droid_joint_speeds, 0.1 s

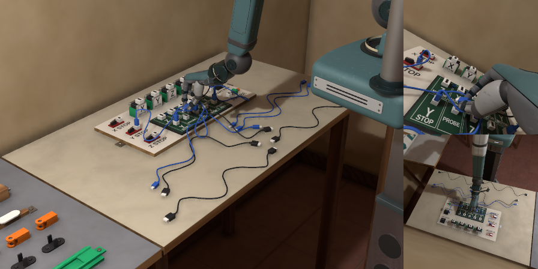R joints -14 64 106 -41 16, 615 165 66, 20 22 -96, 98 2 21, 1, tips 19 35 125, 16 57 126, 6 45 65. Torso joints 836. Base. Camera -654 1175 867, 67 -56 -49, -65 -76 -1

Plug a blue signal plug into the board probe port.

[0.01, 0.00, 0.00, -0.04, -0.29, 1.00, 0.004, 0.014, -0.006, 0.002, -0.009, -0.009, 0.000, 0.000, -0.011, 0.000, 0.000, 0.000, 0.00]
